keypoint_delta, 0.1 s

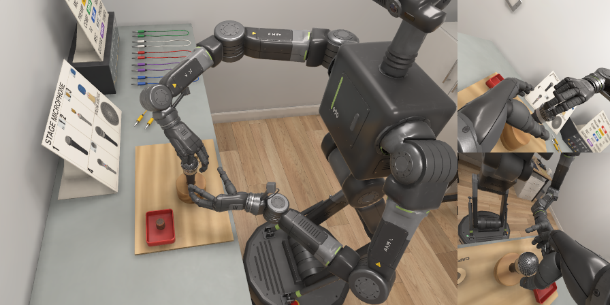R -76 774 659, -1 100 -1, 83 1 -56, 78, tips 15 1 124, 24 94 126, 6 93 125, -10 41 60, -22 40 55. L -27 796 603, -65 -7 76, 76 -1 65, 95, tips 15 8 124, 21 -102 126, 4 -102 126, -12 -102 122, -27 -101 104. Base. Camera 951, 4 74 67, 100 -5 0

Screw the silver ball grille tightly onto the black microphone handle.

R520468512462492497490504477t500491500i500508500m500510500r500499505l500500503 L501498498504499504497499498t500500500i500501500m500500500r500500500l500500500 B500500500
